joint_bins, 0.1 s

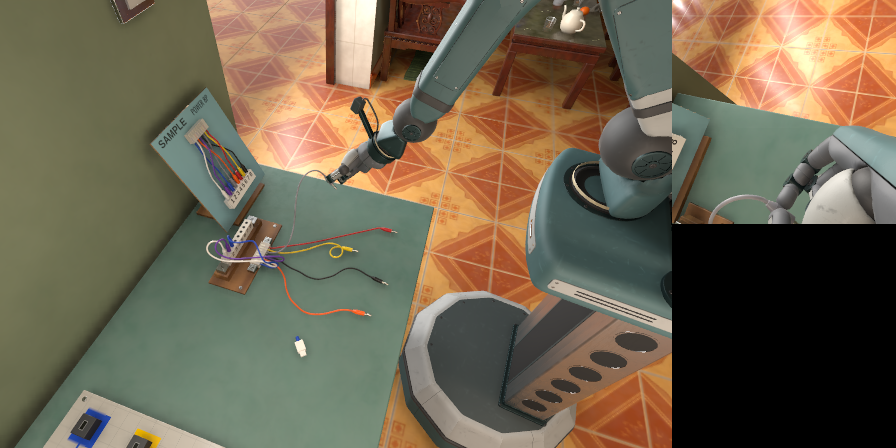R joints -9 27 133 -14 116, 549 101 119, 57 64 -51, 16 -70 -69, 0, tips 18 37 106, 19 55 108, 6 45 62. Torso joints 629. Base. Camera 291 617 704, 26 -57 -78, -91 -42 1

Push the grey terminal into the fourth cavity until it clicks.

129 134 128 109 121 0 128 128 128 128 127 128 128 128 128 128 128 128 128
